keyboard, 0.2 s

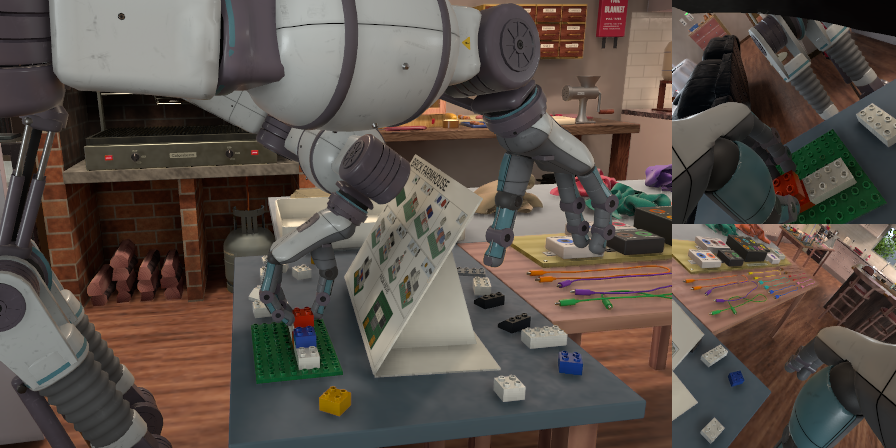R 245 212 683, 1 100 0, 91 -1 41, 119, tips 21 -14 152, 30 130 154, 6 130 155. L -60 375 882, 1 100 -1, 98 -1 20, 26, tips 21 -35 153, 34 -80 155, 9 -81 154. Base. Camera 1224, 0 26 97, 100 2 0

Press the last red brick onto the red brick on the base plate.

L> f4 w1 x15
